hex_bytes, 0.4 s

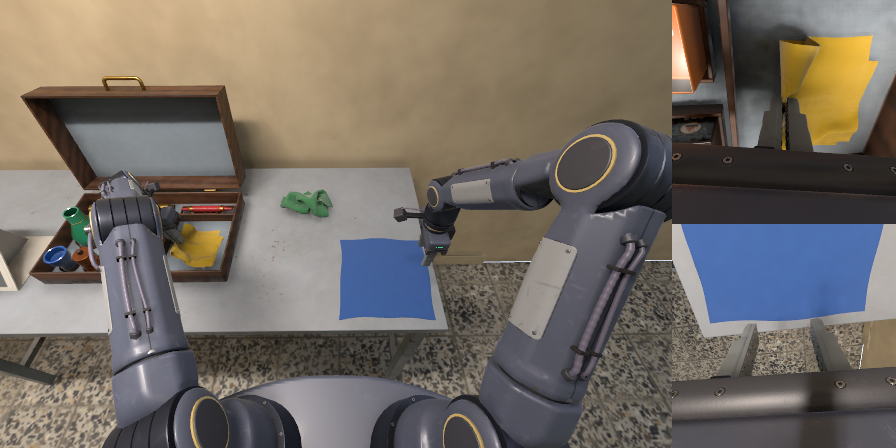R 231 667 432, 0 100 0, 1 0 100, 50. L -478 749 531, 22 97 0, 97 -22 0, 3. Base. Head 0 52. Camera 800, 0 79 62, 100 0 0

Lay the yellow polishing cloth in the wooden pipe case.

8008008008008008008C680177B8507C8802804F4D800800800800800
